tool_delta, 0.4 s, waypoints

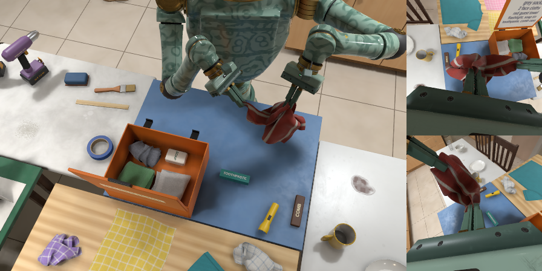R 102 954 635, 61 63 -48, -62 -1 -79, 2. L 242 923 604, -33 83 -45, -80 0 59, 3. Base. Camera 1368, -2 88 48, 100 2 0

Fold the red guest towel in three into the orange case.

R525494485507483493498 L490491510486508519499
